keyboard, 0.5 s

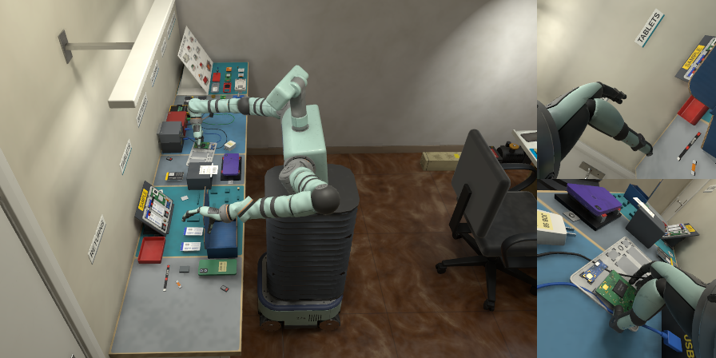R -356 1442 1897, 12 99 0, -8 1 -100, 29, tips 13 11 91, 13 69 92, 6 37 54. L -254 1176 1083, -56 83 -6, 82 55 -16, 81, tips 13 10 103, 18 -89 104, 3 -89 105. Base. Camera 1450, 0 66 75, 100 0 0

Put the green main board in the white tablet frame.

R> d1 f1 x15
